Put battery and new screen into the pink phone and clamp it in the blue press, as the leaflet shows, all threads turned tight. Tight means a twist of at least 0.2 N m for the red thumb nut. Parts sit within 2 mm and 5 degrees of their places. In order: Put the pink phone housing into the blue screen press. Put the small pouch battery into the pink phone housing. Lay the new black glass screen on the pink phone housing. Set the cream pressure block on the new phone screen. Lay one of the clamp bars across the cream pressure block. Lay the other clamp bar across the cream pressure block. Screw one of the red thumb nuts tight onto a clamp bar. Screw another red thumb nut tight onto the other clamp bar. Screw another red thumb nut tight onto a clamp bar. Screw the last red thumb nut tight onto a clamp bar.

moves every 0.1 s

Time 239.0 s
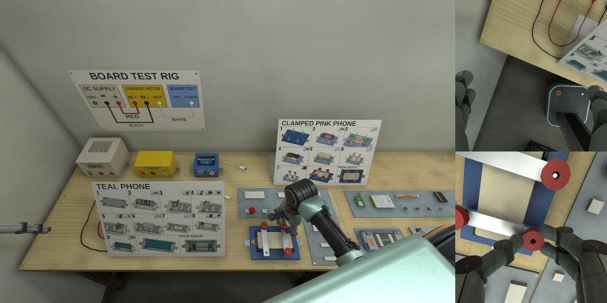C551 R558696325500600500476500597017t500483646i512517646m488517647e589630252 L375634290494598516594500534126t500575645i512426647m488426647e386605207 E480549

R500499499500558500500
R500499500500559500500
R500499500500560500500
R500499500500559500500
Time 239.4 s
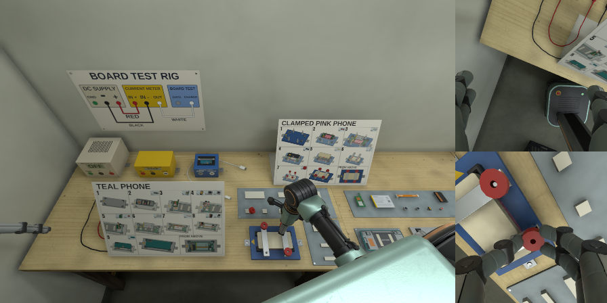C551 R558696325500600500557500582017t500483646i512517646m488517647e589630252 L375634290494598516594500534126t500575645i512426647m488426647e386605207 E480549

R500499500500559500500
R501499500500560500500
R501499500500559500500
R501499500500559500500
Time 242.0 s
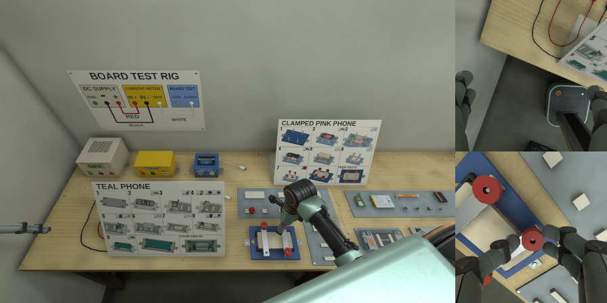C551 R558696325500600500550500587025t500478646i512521646m488521647e588630252 L375634290494598516594500534126t500575645i512426647m488426647e386605207 E480549

R502499499500441500500
R502499500500441500500
R502499500500441500500
R501500499500440500500
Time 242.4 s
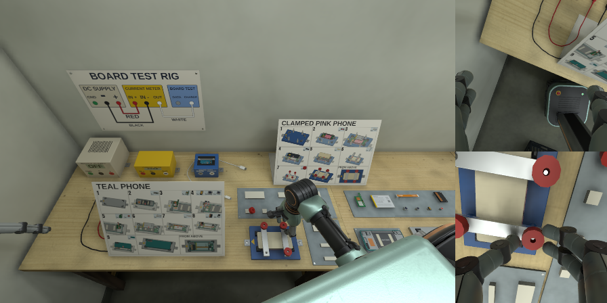C551 R558696325500600500468500595025t500478646i512521646m488521647e589630252 L375634290494598516594500534126t500575645i512426647m488426647e386605207 E480549

R501500499500441500500
R501499500500441500500
R501499500500441500500
R501499500500440500500
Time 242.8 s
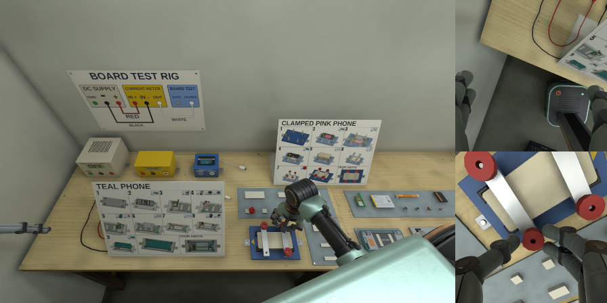C551 R558696325500600501408500539025t500478646i512521646m488521647e589630252 L375634290494598516594500534126t500575645i512426647m488426647e386605207 E480549

R501500500500440500500
R501500501500440500500
R500499501500441500500
R500499500500440500500
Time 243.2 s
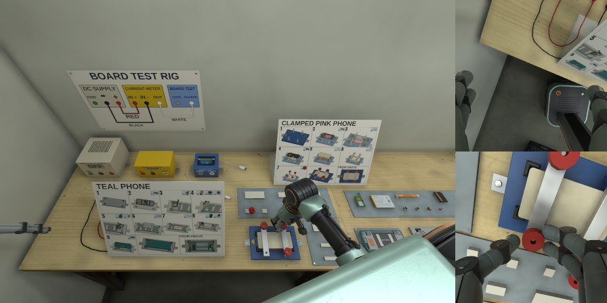C551 R558696326500600500411500455025t500478646i512521646m488521647e589630253 L374634290494598516594500534126t500575645i512426647m488426647e386605207 E480549

R500499500500441500500
R500499500500441500500
R499499500500440500500
R499500499500441500500
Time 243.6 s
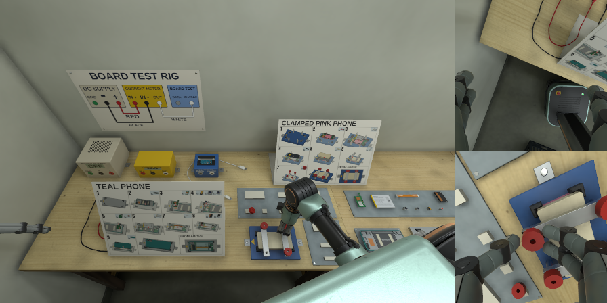C551 R558696326500600500474500403025t500478646i512521646m488521647e589630253 L375634290494598516594500534126t500575645i512426647m488426647e386605207 E480549

R500500499500452500500t500507499i500495500m500494499
R501499499500475500500
R501499499500492500500t500504499m500494499
Rt500502499i500499500m500499500
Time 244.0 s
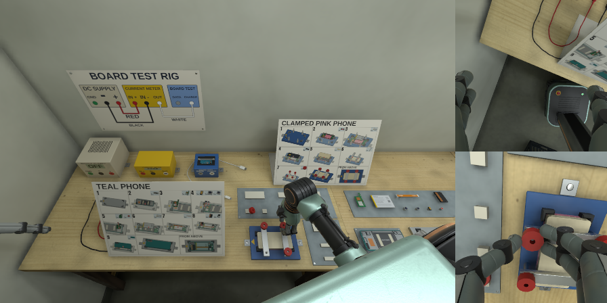C551 R558696326500600500518500402020t500481646i512518647m488518647e588630253 L375634290494598516594500534126t500575645i512426647m488426647e386605207 E480549

Rt500507498i500497499m500496499
Rt500512495i500493497m500492497
Rt500515494i500490496m500489496
Ri500491497
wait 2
R501499499500523500500t500517493i500490496m500488495
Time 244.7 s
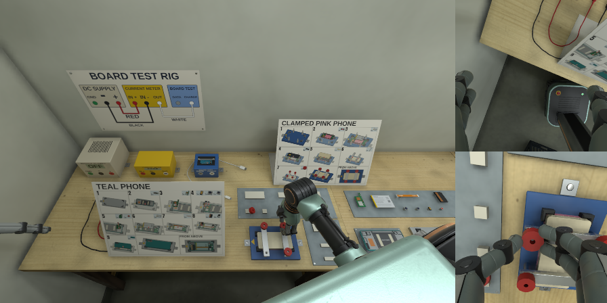C551 R558696326500600500516500401018t500482645i512517646m488517647e588630253 L375634290494598516594500534126t500575645i512426647m488426647e386605206 E480549

R502499499500547500500t500524489i500484494m500482493
R502499499500559500500t500525488i500483493m500481492
R502499499501560500500
R502499498500558500500
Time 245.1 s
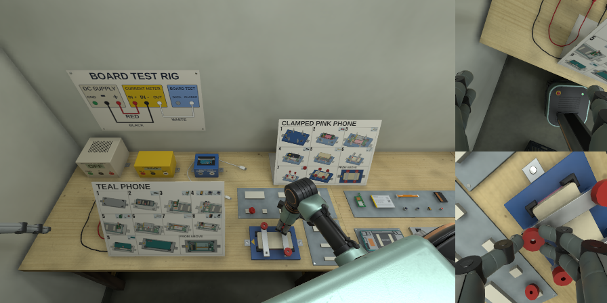C551 R558697326500600500438500421016t500483645i512516646m488517646e589630253 L375634290494598516594500534126t500575645i512426647m488426647e386605206 E480549

R502499498500559500500
R501499498500560500500
R501499498500560500500
R501499498500559500500
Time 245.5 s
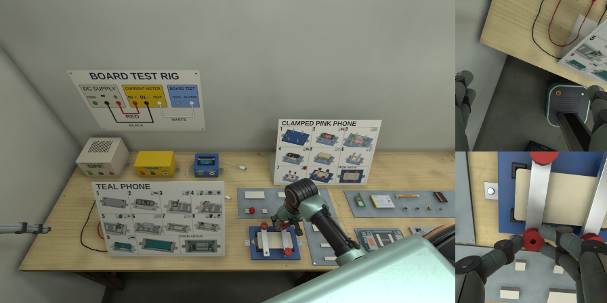C551 R558697326500600500400500494016t500483645i512516646m488517646e589630252 L375634290494598516594500534126t500575645i512426647m488426647e386605207 E480549

R501499498500559500500
R500499498500559500500
R500499498500560500500
R500499498500559500500
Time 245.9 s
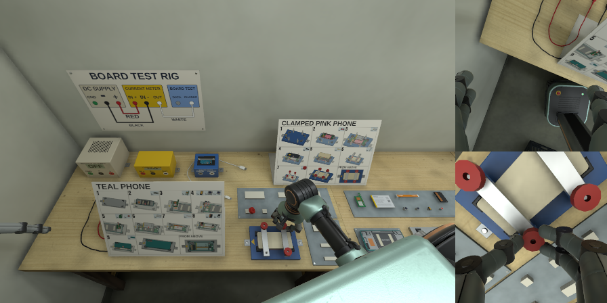C551 R558697325500600500429500571016t500483645i512516646m488517646e589630252 L375634290494598516594500534126t500575645i512426647m488426647e386605207 E480549

R500499498500560500500
R500499499500560500500
R500499499500559500500
R500499499500560500500
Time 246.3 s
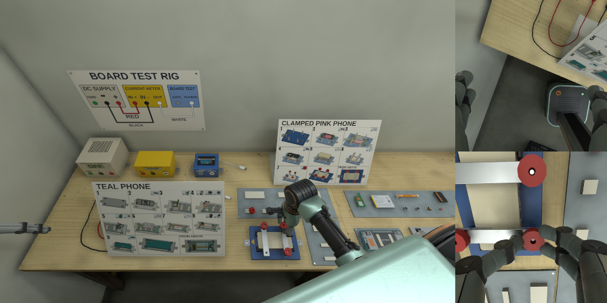C551 R558697325500600500507500600016t500483645i512517646m488517646e589630252 L375634290494598516594500534126t500575645i512426647m488426647e386605207 E480549

R500499499500559500500
R500499500500560500500
R500499500500561500500
R500498500500559500500
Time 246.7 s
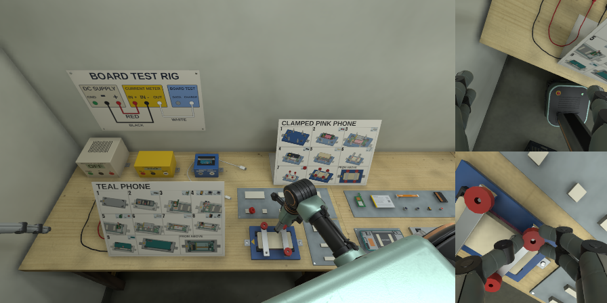C551 R557697325500600500579500561016t500483645i512516646m488517646e588630252 L375634290494598516594500534126t500575645i512426647m488426647e386605207 E480549

R501499500500558500500
R501499500500560500500
R501499500500559500500
R501499500500559500500
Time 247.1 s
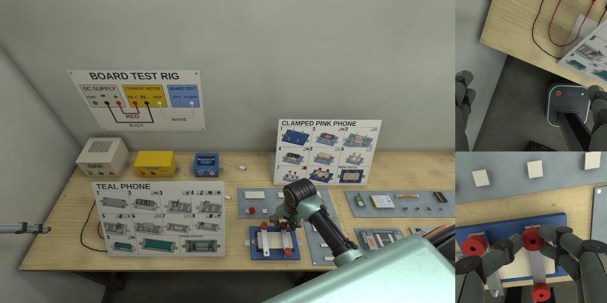C551 R557697326500600500598500481016t500483645i512516646m488517646e588630252 L375634290494598516594500534126t500575645i512426647m488426647e386605207 E480549

R502499500500560500500
R502499500500559500500t500521490i500484494m500483493
R502498499500543500500t500510496i500493497m500492497
R501498499500521500500t500499500i500501500m500501500
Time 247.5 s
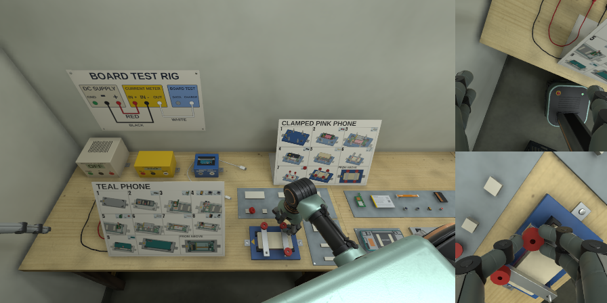C551 R558697326500600500563500423018t500482645i512516646m488517646e588630253 L375634290494598516594500534126t500575645i512426647m488426647e386605206 E480549

R501499499t500499500i500502500m500502500
Rt500498500i500503500m500503500
hold
R501499499500499500500
R500499499501484500500
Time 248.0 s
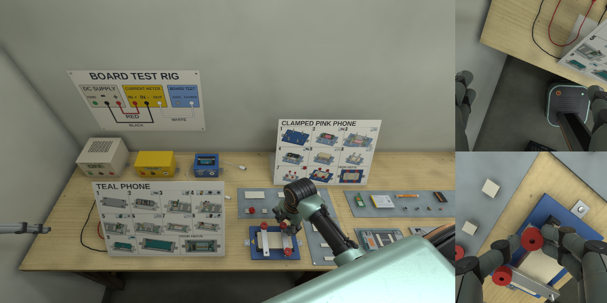C551 R558697326500600500562500422024t500479646i512519646m488520646e588630253 L375634290494598516594500534126t500575645i512426647m488426647e386605207 E480549

R500499499501462500500t500500499
R500499498500447500500
R500499498500443500500t500499500
R500500499500443500500
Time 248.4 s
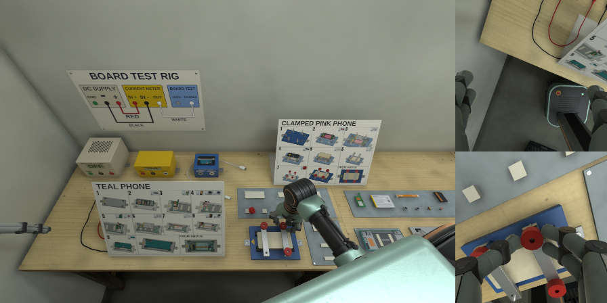C551 R557696326500600500597500475024t500479645i512520646m488520646e588630252 L374634290494598516594500534126t500575645i512426647m488426647e386605207 E480549

R501500499500442500500
R501499499500444500500
R501499498500444500500
R501499498500443500500i500501500
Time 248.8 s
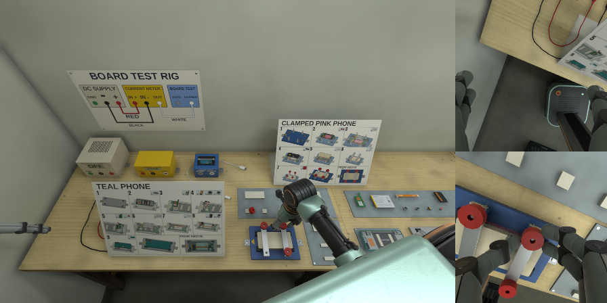C551 R557697325500600500584500553025t500478645i512520646m488520646e588630252 L374634290494598516594500534126t500575645i512426647m488426647e386605207 E480549

R501500498500443501500
R502500499500444501500
R502499499500443500500
R502499499500443500500
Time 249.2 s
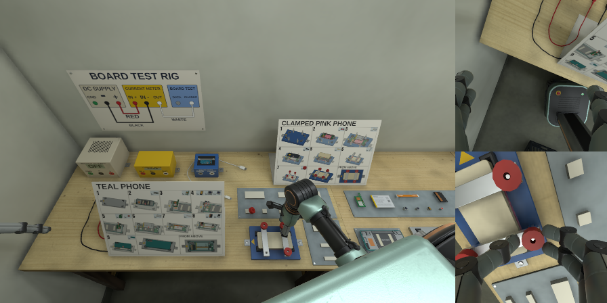C551 R558697325500600500519500598025t500478645i512521646m488520646e589630252 L375634290494598516594500534126t500575645i512426647m488426647e386605207 E480549

R501499499500443500500
R502500500500443500500
R501499500500442500500
R501499500500443500500
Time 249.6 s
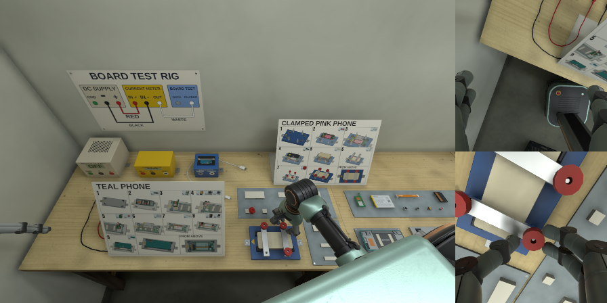C551 R558697325500600500441500581025t500478645i512521646m488520646e589630252 L375634290494598516594500534126t500575645i512426647m488426647e386605207 E480549

R501499500501444500500
R501500500500443500500
R501500500500443500500
R501499500500443500500
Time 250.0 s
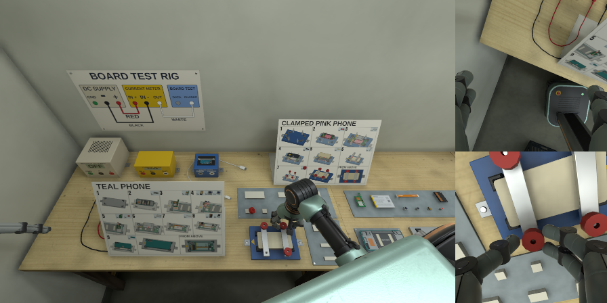C551 R558697325500600500401500512025t500478645i512521646m488520646e589630252 L375634290494598516594500534126t500575645i512426647m488426647e386605207 E480549

R501499500500445500500t500501500m500499500
R501499500500460500500t500505500i500496500m500495500
R500499500500481500500
Rt500505500m500501500
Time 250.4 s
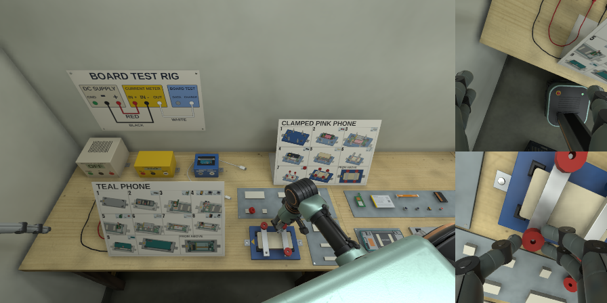C551 R558697326500600500410500457021t500481646i512519646m488519647e589630253 L375634290494598516594500534126t500575645i512426647m488426647e386605207 E480549

Rt500502499i500499500m500498499
R501500499t500511496i500493498m500491497
Rt500518492i500488496m500485495
hold
Ri500488496m500486495
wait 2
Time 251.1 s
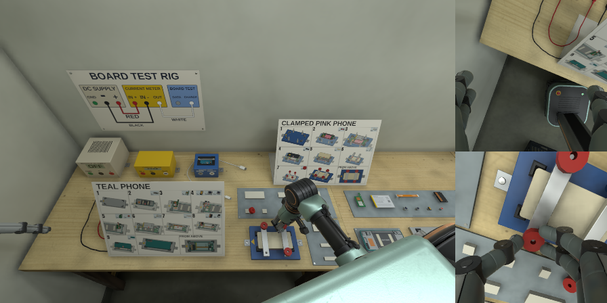C551 R558697326500600500410500457017t500483645i512517646m488517646e589630252 L374634290494598516594500534126t500575645i512426647m488426647e386605207 E480549

R500499499500524500500
R501499499500548500500
R501499498500560500500
R500499498500560500500t500519492i500487495m500484495
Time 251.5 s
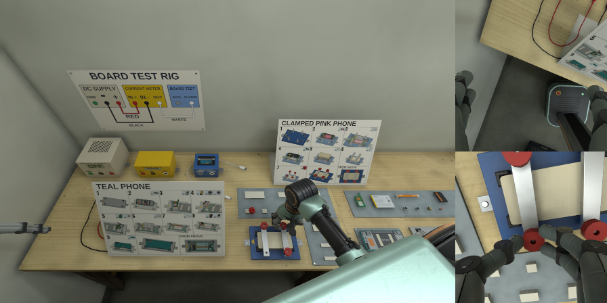C551 R558697325500600500402500521017t500483645i512517646m488517646e589630252 L375634290494598516594500534126t500575645i512426647m488426647e386605207 E480549

R500499499500560500500t500521490i500485494m500482493
R500499499500560500500t500523488i500483493m500481492
R500499499501560500500t500523489
R500499499500560500500
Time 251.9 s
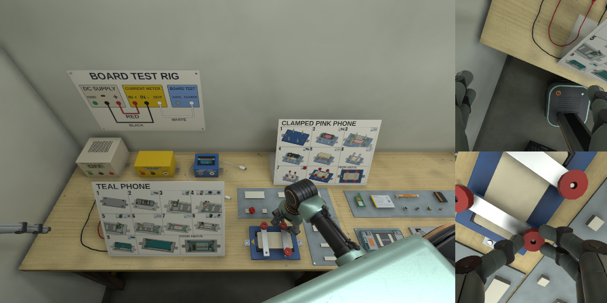C551 R558697325500600500451500587016t500484645i512517646m488517646e589630252 L375634290494598516594500534126t500575645i512426647m488426647e386605207 E480549

R500499499500562500500t500521490i500485494m500483493
R500499499500562500500t500523489i500483493m500481492
R501499499500561500500
R501499500500561500500t500520490i500485494m500483493
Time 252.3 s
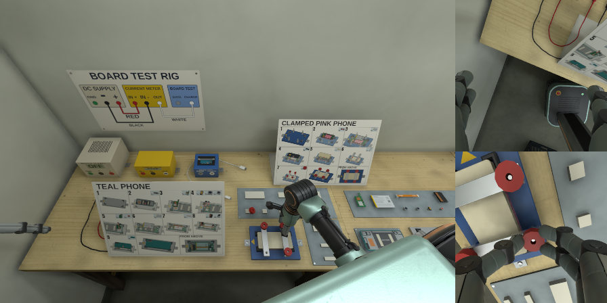C551 R558697325500600500536500593016t500484645i512517646m488517646e589630252 L375634290494598516594500534126t500575645i512426647m488426647e386605207 E480549

R501499500500561500500t500522490i500484494m500482493
R501499500500560500500t500523489i500483493m500481492
R501499500500553500500
R501499499500545500500
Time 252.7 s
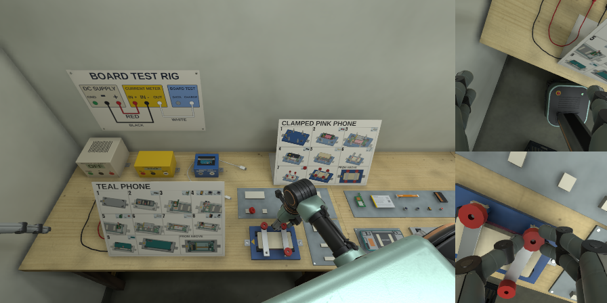C551 R557697325500600501592500540016t500483645i512516646m488517646e588630252 L375634290494598516594500534126t500575645i512426647m488426647e386605207 E480549

R501499499500543500500
R501499499500542500500
R501499499500542500500
R501499499500539501500
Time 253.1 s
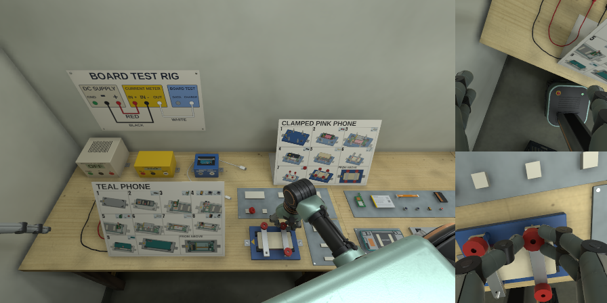C551 R557697326500600501598500482016t500483645i512516646m488518646e588631252 L375634290494598516594500534126t500575645i512426647m488426647e386605206 E480549

R501499499500526501500
hold
hold
Ri500486494m500479492
R501499497500503500500
